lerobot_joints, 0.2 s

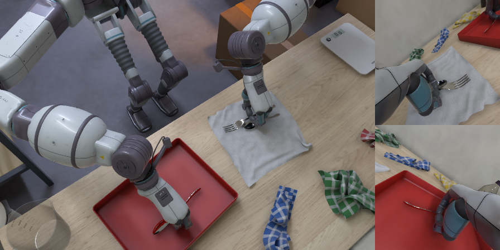R joints 128 63 -95 100 63 -54 44, 854 -362 857, 9 0 -100, 100 5 9, 0, tips 24 49 132, 28 66 135, 9 55 79. L joints 127 39 -91 118 54 -80 77, 731 28 866, 1 0 -100, -100 8 -1, 0, tips 24 -48 133, 28 -67 135, 9 -56 79. Torso joints 279. Base. Camera 1067 -472 1790, -41 29 -87, 58 81 0
{"right_j1.pos": 128.4, "right_j2.pos": 63.4, "right_j3.pos": -95.0, "right_j4.pos": 100.1, "right_j5.pos": 62.9, "right_j6.pos": -53.5, "right_j7.pos": 43.7, "right_grip.pos": 0, "right_thumb_x.pos": 24.3, "right_thumb_y.pos": 48.6, "right_thumb_z.pos": 132.1, "right_index_x.pos": 28.2, "right_index_y.pos": 66.2, "right_index_z.pos": 135.0, "right_middle_x.pos": 8.7, "right_middle_y.pos": 55.1, "right_middle_z.pos": 79.4, "left_j1.pos": 126.9, "left_j2.pos": 39.0, "left_j3.pos": -90.6, "left_j4.pos": 117.6, "left_j5.pos": 54.1, "left_j6.pos": -80.0, "left_j7.pos": 77.4, "left_grip.pos": 0, "left_thumb_x.pos": 24.1, "left_thumb_y.pos": -47.9, "left_thumb_z.pos": 133.0, "left_index_x.pos": 27.8, "left_index_y.pos": -67.4, "left_index_z.pos": 135.4, "left_middle_x.pos": 8.7, "left_middle_y.pos": -56.0, "left_middle_z.pos": 78.8, "t1.pos": 279.0, "forward.pos": 0.0, "left.pos": 0.0, "turn_left.pos": 0.0}

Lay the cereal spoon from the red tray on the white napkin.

{"right_j1.pos": 128.5, "right_j2.pos": 63.4, "right_j3.pos": -95.0, "right_j4.pos": 100.1, "right_j5.pos": 62.9, "right_j6.pos": -53.5, "right_j7.pos": 43.7, "right_grip.pos": 0, "right_thumb_x.pos": 24.9, "right_thumb_y.pos": 51.9, "right_thumb_z.pos": 130.5, "right_index_x.pos": 28.7, "right_index_y.pos": 62.3, "right_index_z.pos": 132.7, "right_middle_x.pos": 8.7, "right_middle_y.pos": 54.6, "right_middle_z.pos": 79.6, "left_j1.pos": 126.5, "left_j2.pos": 39.0, "left_j3.pos": -90.7, "left_j4.pos": 117.7, "left_j5.pos": 53.7, "left_j6.pos": -79.9, "left_j7.pos": 77.6, "left_grip.pos": 0, "left_thumb_x.pos": 24.4, "left_thumb_y.pos": -52.6, "left_thumb_z.pos": 130.4, "left_index_x.pos": 28.5, "left_index_y.pos": -63.5, "left_index_z.pos": 132.9, "left_middle_x.pos": 8.8, "left_middle_y.pos": -56.0, "left_middle_z.pos": 78.7, "t1.pos": 279.0, "forward.pos": 0.1, "left.pos": 0.0, "turn_left.pos": 0.0}
